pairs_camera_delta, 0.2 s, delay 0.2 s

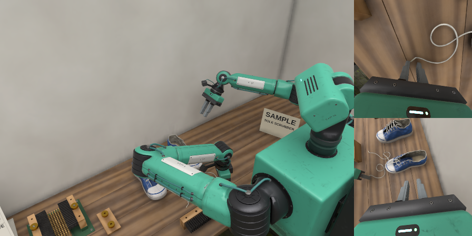R 140 -26 1496, -46 85 25, -52 -49 70, 21. L 214 309 1349, 10 80 60, -14 -58 80, 19. Base. Camera 1073, -3 -81 -59

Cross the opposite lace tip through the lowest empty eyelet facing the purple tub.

R: position x=+52 y=+29 z=-44 rotation rx=+0.6 ry=+12.2 rz=+7.7 grip=+3 | L: position x=-10 y=-34 z=-34 rotation rx=+0.2 ry=+7.4 rz=+4.9 grip=+3 | base forward=+0 left=+0 turn_left=+0.0
